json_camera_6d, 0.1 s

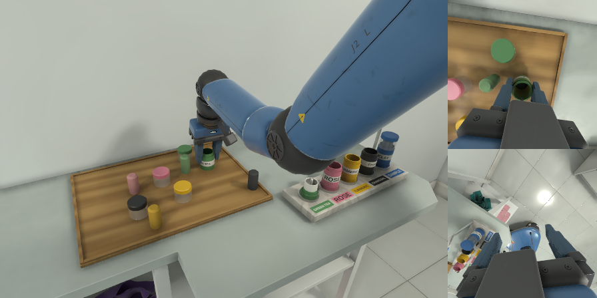R 662 -113 736, -1 86 51, 97 13 -21, 94. L -47 18 816, -10 72 69, 92 -20 34, 40. Base. Camera 475, 1 -86 -51
{"right": {"position": [0.662, -0.113, 0.736], "rotation": [0.244, -0.492, 0.836, 0.970, 0.132, -0.206], "gripper": 0.094}, "left": {"position": [-0.047, 0.018, 0.816], "rotation": [-0.381, -0.669, 0.638, 0.919, -0.197, 0.342], "gripper": 0.040}, "base": [0.000, 0.000, 0.000]}

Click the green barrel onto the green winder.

{"right": {"position": [0.662, -0.113, 0.736], "rotation": [0.244, -0.492, 0.836, 0.970, 0.132, -0.206], "gripper": 0.094}, "left": {"position": [-0.047, 0.016, 0.814], "rotation": [-0.381, -0.669, 0.638, 0.919, -0.197, 0.342], "gripper": 0.036}, "base": [0.000, 0.000, 0.000]}
